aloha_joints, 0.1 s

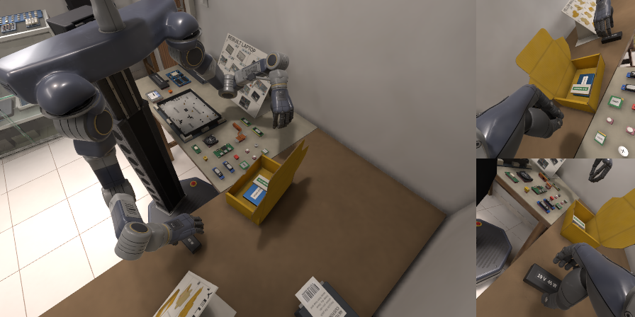R joints 70 13 -44 106 51 -115 -81, 345 -248 63, 0 0 -100, 24 97 0, 62, tips 15 8 125, 21 85 126, 4 85 125, -13 85 122, -28 88 109. L joints 70 41 -51 105 74 -95 -41, 437 256 185, 8 -11 -99, -59 80 -14, 0, tips 14 -40 124, 22 -49 125, 4 -50 125, -12 -51 122, -28 -53 109. Torso joints 602. Base. Camera 648 -389 805, -32 53 -78, 87 50 -2
[1.213, 0.707, -0.898, 1.836, 1.289, -1.650, -0.714, 0.00, 0.014, -0.040, 0.124, 0.022, -0.049, 0.125, 0.004, -0.050, 0.125, -0.012, -0.051, 0.122, -0.028, -0.053, 0.109, 1.214, 0.227, -0.767, 1.845, 0.885, -2.000, -1.407, 0.65, 0.015, 0.008, 0.125, 0.021, 0.085, 0.126, 0.004, 0.085, 0.125, -0.013, 0.085, 0.122, -0.028, 0.088, 0.109, 0.602, 0.000, 0.000, 0.000]

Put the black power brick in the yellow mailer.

[1.213, 0.707, -0.898, 1.836, 1.289, -1.650, -0.714, 0.00, 0.015, -0.044, 0.123, 0.022, -0.051, 0.125, 0.004, -0.050, 0.124, -0.013, -0.051, 0.122, -0.028, -0.053, 0.109, 1.216, 0.219, -0.769, 1.825, 0.870, -1.984, -1.431, 0.64, 0.015, 0.008, 0.125, 0.021, 0.085, 0.126, 0.004, 0.084, 0.125, -0.013, 0.086, 0.122, -0.027, 0.087, 0.109, 0.602, 0.000, 0.000, 0.000]
